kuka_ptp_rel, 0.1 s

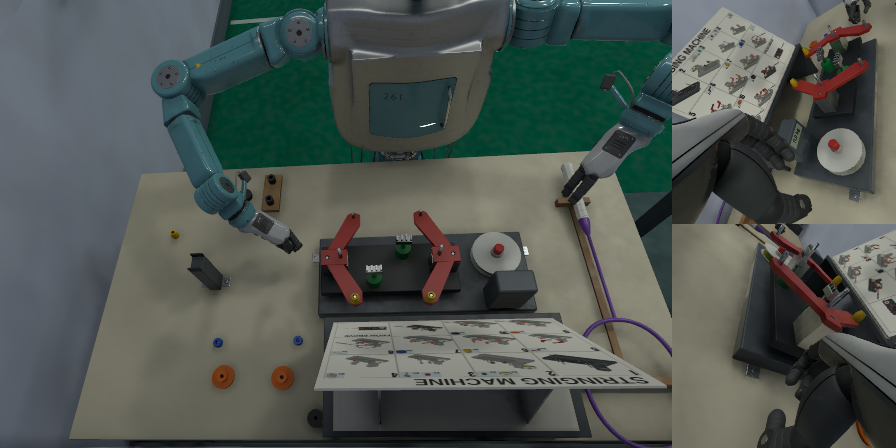R joints 55 78 -60 106 106 -50 -48, 443 -325 78, -1 3 -100, 46 89 2, 19, tips 16 23 106, 17 71 107, 7 44 74. L joints 109 85 -83 125 101 -65 -3, 427 300 264, 0 0 -100, -73 69 0, 40, tips 15 -19 124, 24 -74 125, 6 -74 125. Torso joints 247. Base. Camera 868 -117 972, -47 -8 -88, 0 100 -9

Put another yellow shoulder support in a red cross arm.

R: PTP_REL {A1 -2.27, A2 2.97, A3 -0.06, A4 0.11, A5 3.39, A6 1.47, A7 -5.15}
R: GRIP(18.8)
L: GRIP(40.3)
